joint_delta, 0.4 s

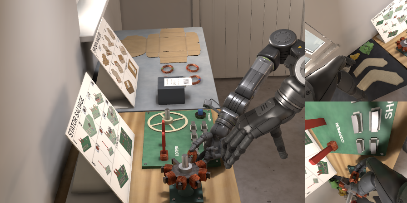R joints 123 54 -126 109 -106 16 24, 623 -158 79, 73 68 0, -1 0 -100, 30, tips 15 25 124, 23 69 125, 6 69 125, -10 42 56, -22 42 51. L joints 136 51 -76 91 -93 101 -141, 528 282 360, -1 0 -100, -100 0 1, 96, tips 15 12 123, 21 -106 124, 4 -106 125, -13 -107 122, -28 -104 102. Torso joints 139. Base. Camera 723 1145 939, 1 -89 -45, -100 1 -5

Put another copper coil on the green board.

R519497534474611629341485t501519495i499492498m500492497r500499501l500500500 L494502498504499495501500 T503 B500500500
